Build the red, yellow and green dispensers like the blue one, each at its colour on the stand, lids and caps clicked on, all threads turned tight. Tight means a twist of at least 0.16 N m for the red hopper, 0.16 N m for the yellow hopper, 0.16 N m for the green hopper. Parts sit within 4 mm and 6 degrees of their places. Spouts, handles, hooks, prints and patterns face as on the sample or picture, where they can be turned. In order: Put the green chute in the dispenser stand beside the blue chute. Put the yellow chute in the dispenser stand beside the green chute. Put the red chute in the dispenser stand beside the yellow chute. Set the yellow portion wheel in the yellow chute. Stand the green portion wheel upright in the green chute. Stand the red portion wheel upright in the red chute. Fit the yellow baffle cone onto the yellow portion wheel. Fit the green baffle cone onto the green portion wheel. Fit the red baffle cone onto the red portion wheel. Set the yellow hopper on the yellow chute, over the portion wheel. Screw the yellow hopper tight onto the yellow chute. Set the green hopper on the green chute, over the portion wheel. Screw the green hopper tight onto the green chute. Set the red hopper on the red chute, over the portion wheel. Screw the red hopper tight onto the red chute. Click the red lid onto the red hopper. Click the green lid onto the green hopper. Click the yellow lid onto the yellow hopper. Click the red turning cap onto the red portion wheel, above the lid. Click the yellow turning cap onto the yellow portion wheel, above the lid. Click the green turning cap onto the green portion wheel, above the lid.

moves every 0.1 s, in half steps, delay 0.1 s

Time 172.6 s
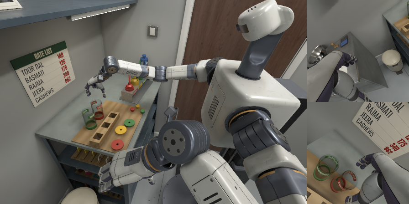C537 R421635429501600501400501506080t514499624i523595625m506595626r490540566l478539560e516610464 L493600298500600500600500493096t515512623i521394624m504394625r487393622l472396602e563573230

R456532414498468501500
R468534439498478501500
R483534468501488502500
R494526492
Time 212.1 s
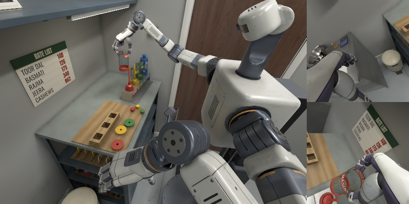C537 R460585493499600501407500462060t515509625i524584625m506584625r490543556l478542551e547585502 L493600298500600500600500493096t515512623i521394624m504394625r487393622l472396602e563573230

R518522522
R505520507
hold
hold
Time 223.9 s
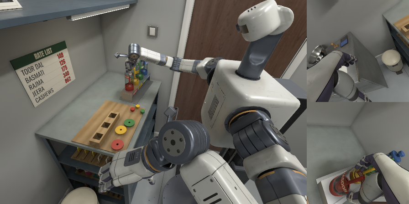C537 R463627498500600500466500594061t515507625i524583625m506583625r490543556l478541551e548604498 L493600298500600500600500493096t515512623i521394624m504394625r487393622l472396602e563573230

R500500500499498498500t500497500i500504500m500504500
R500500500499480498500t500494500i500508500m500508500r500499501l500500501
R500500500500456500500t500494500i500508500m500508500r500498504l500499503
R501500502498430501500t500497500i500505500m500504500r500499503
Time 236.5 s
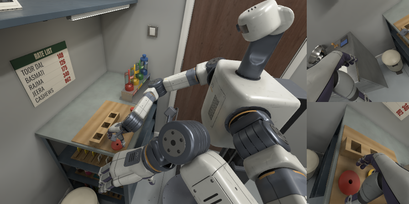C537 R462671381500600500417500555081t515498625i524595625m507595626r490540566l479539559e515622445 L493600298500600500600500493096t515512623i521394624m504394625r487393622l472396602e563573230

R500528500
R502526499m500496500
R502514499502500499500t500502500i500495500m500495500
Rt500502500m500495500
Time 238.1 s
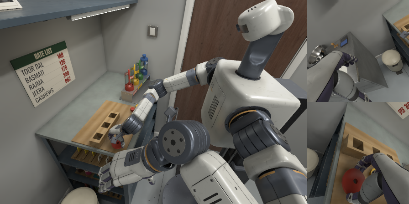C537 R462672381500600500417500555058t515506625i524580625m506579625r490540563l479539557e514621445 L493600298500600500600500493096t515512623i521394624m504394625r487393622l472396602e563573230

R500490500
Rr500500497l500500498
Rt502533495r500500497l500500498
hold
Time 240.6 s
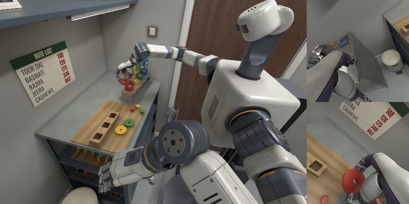C537 R462617464500600499401500514058t515506625i523579625m506579625r490543556l478542551e556585506 L493600298500600500600500493096t515512623i521394624m504394625r487393622l472396602e563573230

R499466608500484500500
R500476609500486500500e538480513
R499486605500486500500
R500496595500488500500
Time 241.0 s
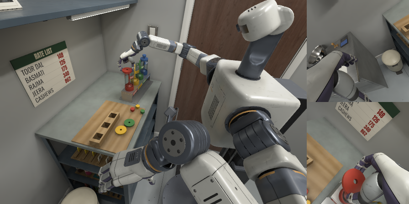C537 R462610487500600499400500503058t515506625i523579625m506579625r490543556l478542551e564582508 L493600298500600500600500493096t515512623i521394624m504394625r487393622l472396602e563573230

R500514563500492500500
R500526532
R500520510
hold
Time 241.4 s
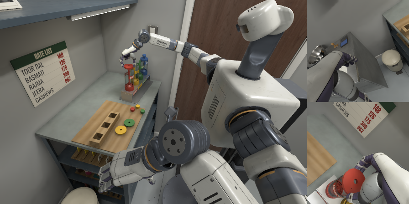C537 R462613498500600499400500498058t515506625i523579625m506579625r490543556l478542551e566582509 L493600298500600500600500493096t515512623i521394624m504394625r487393622l472396602e563573230

hold
hold
R501504497500498500500
R501508497
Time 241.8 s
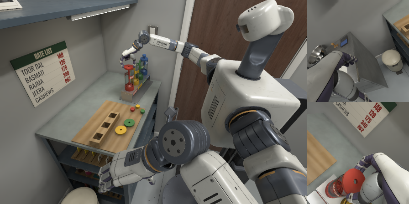C537 R462614498500600499400500498058t515506625i523579625m506579625r490543556l478542551e566582509 L493600298500600500600500493096t515512623i521394624m504394625r487393622l472396602e563573230

hold
R500502500
R499506498
R500514500
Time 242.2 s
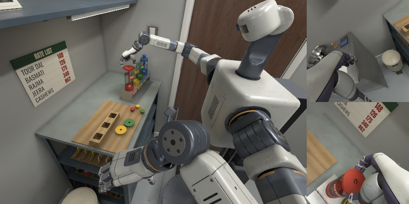C537 R462615498500600499400500498058t515506625i523579625m506579625r490543556l478542551e566582509 L493600298500600500600500493096t515512623i521394624m504394625r487393622l472396602e563573230

R500522500
R500526500
R502524499
R502516499
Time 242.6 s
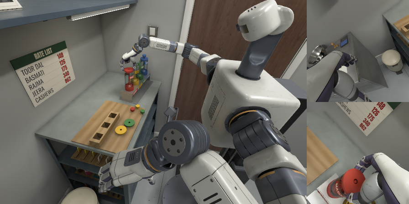C537 R462620498500600499400500498058t515506625i523579625m506579625r490543556l478542551e567583509 L493600298500600500600500493096t515512623i521394624m504394625r487393622l472396602e563573230

R500508500
R500504500
hold
hold
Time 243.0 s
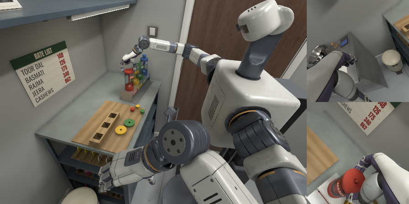C537 R462621498500600499400500498058t515506625i523579625m506579625r490543556l478542551e567583509 L493600298500600500600500493096t515512623i521394624m504394625r487393622l472396602e563573230

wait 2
R501504502
R501510502
R500512500
R500510500
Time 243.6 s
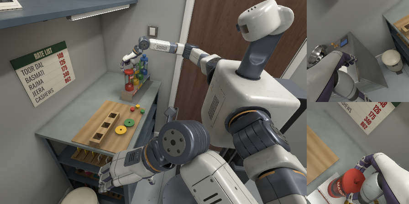C537 R462623498500600499400500498058t515506625i523579625m506579625r490543556l478542551e567584509 L493600298500600500600500493096t515512623i521394624m504394625r487393622l472396602e563573230

R500506500
R500504500
hold
hold
R500518500
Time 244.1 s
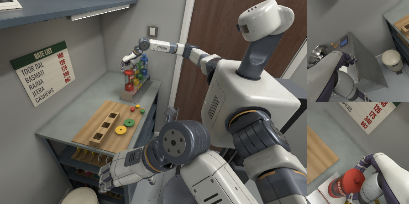C537 R462623498500600499400500498058t515506625i523579625m506579625r490543556l478542551e567584509 L493600298500600500600500493096t515512623i521394624m504394625r487393622l472396602e563573230

R500532500
R500544500499500498500
R500554500
R501554502
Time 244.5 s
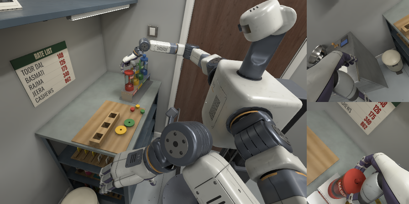C537 R462624498498600499400498498058t514505624i523578625m506578624r490543556l478542551e567584509 L494600298500600500600500493096t515512623i521394624m504394625r487393622l472396602e563573230

R499550503
R499538503
R499526503
R499512503
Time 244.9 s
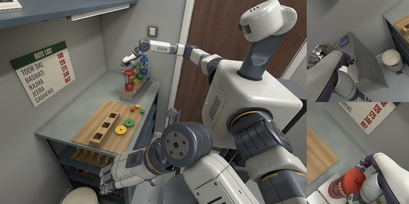C537 R462625498499600499400499498058t514505624i523578625m506577624r490543556l478542551e567584509 L493600298500600500600500493096t515512623i521394624m504394625r487393622l472396602e563573230

R501498502
R501488502
R503480501
R503480501
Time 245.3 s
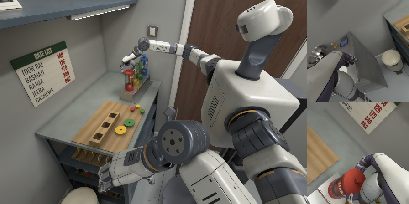C537 R461623498500600498400500498058t515505624i523578625m506578625r490543556l478542551e567584509 L493600299500600500600500493096t515512623i521394624m504394625r487393622l472396602e563573230

hold
R502496499
hold
R500500500
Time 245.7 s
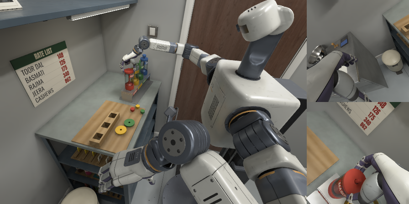C537 R462622498500600498400500498058t515505624i523578625m506578625r490543556l478542551e567584509 L493600298500600500600500493096t515512623i521394624m504394625r487393622l472396602e563573230

R502504499
R502508499t501526498i499488498m500488497
R502512499t500509500i500496500m500496499
R500512500t500499500i500501500m500501500
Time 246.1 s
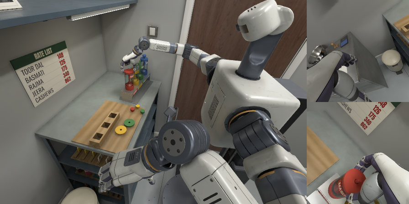C537 R462623498500600498400500498058t514505624i523578625m506578625r490543556l478542551e567584509 L493600298500600500600500493096t515512623i521394624m504394625r487393622l472396602e563573230

Rt500497500i500503500m500503500
Rt500495500i500505500m500505500
Rt500490500i500516500m500517500r500498504l500499504
R500500500t501493500i500514500m500515500r500499503l500499503
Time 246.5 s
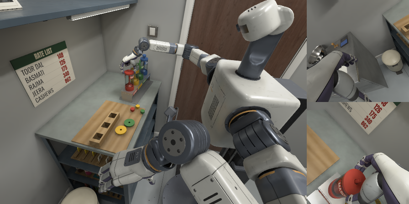C537 R462624498500600498400500498072t514498624i524585625m506585625r490543556l478541551e567584509 L493600298500600500600500493096t515512623i521394624m504394625r487393622l472396602e563573230

Rt501500500m500510500r500498507l501498506
R500498500r500499504l500499503
R500482500r500500504
R502466496500502500500r500499503l500499504
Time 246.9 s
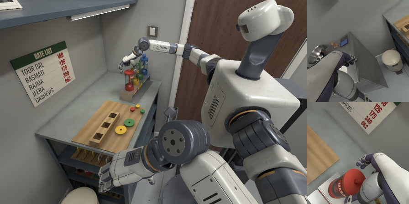C537 R462623498500600498400500498082t515498625i524595625m506595625r490541563l478540556e567584509 L493600298500600500600500493096t515512623i521394624m504394625r487393622l472396602e563573230

R505470475500508500500r500499503l501499503
R508488448500514500500r500500502
R510518423500522500500r500500501
R513542409500526500500r500500501e488504496
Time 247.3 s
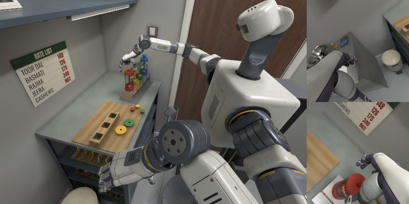C537 R463620489500600498400500507081t515498625i523595625m506595625r490541565l479539559e567584509 L493600298500600500600500493096t515512623i521394624m504394625r487393622l472396602e563573230

R514554403500528500500
R512554402500528500500
R514558403500528500500
R514558403500528500500
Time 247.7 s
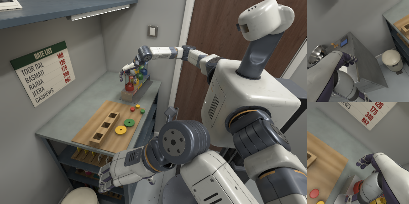C537 R466631468499600499404500527081t515498625i523595625m506595625r490540566l479539559e561588507 L493600298500600500600500493096t515512623i521394624m504394625r487393622l472396602e563573230

R513562406499528498500
R513564409499530498500e432542464
R512568412502530499500
R512568412502528499500
